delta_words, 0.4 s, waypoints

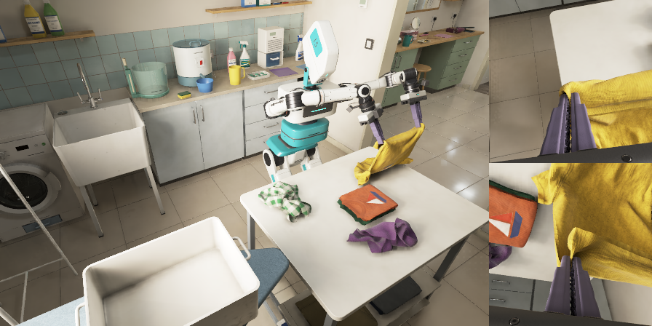R 631 704 1166, 45 85 -28, 72 -15 68, 3. L 871 693 1296, 20 83 -52, -91 -4 -42, 3. Base. Camera 952, -1 57 82, 100 3 0

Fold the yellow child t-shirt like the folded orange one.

R left 43 away 10 cw 4 close 1 L left 35 near 6 cw 3 close 3 B528501537
